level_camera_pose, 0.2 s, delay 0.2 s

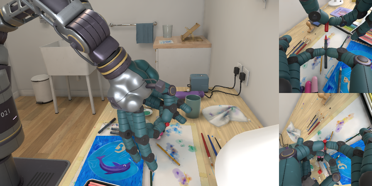R 64 344 567, 53 83 17, -59 50 -63, 3, tips 0 -19 208, 37 125 232, 0 13 211, -37 124 232. L 39 397 637, 52 47 -71, -85 15 -51, 2, tips 0 17 208, 37 -125 232, 0 -13 211, -37 -124 232. Camera 514, -2 38 92, 100 4 0
R516586392553583517441550437003t500500500i500500500m500500500r500500500 L510599409552547429415515449002t500500500i500500500m500500500r500500500

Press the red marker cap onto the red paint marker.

R516586392552584517441550437000t500508496m500488493 L510600409552547428415515449000t500494496m500509495
